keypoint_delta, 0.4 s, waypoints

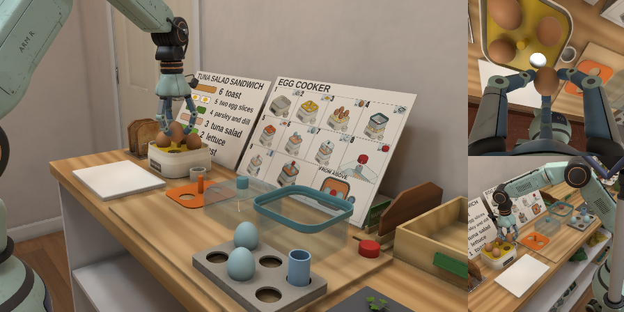R -158 260 1085, 2 100 -2, 45 -2 -89, 39, tips 0 -27 147, 25 14 147, -22 14 146. Base. Camera 395, 0 30 96, 100 0 0

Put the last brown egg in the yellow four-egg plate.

R494530516508498497486502519t500510497i487492495m509494496
